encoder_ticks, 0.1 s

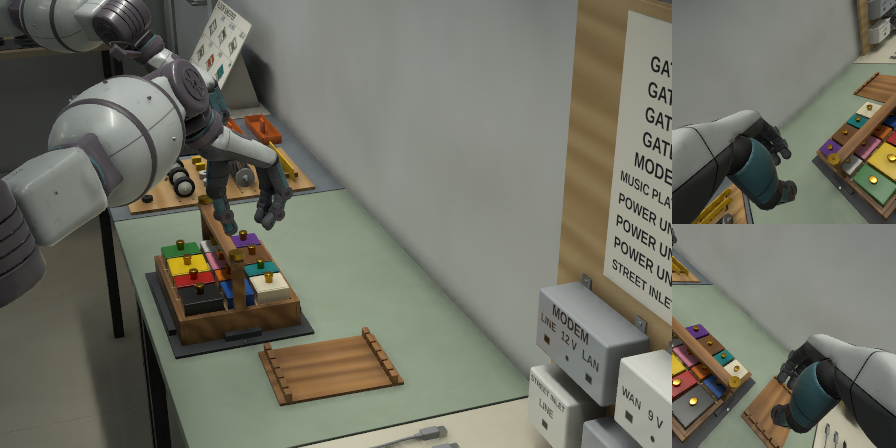R joints 151 63 -105 122 80 -67 49, 677 -222 1105, 1 0 -100, 97 23 1, 37, tips 21 30 153, 34 87 154, 9 86 155. L joints 150 62 -104 121 80 -66 48, 683 213 1106, 1 -1 -100, -97 26 -1, 36, tips 22 -30 153, 34 -86 154, 9 -86 154. Torso joints 376. Base. Camera 364 -1605 1708, 29 87 -40, 95 -32 -2
3771,2764,850,3435,2956,1286,2607,37,21,30,153,34,87,154,9,86,155,3754,2758,867,3426,2962,1299,2590,36,22,-30,153,34,-86,154,9,-86,154,376,0,0,2048

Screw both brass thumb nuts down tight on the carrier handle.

3771,2764,850,3435,2956,1286,2607,36,21,30,153,34,87,154,9,87,155,3745,2756,877,3428,2951,1286,2604,36,21,-30,153,34,-86,154,9,-86,154,376,0,0,2048
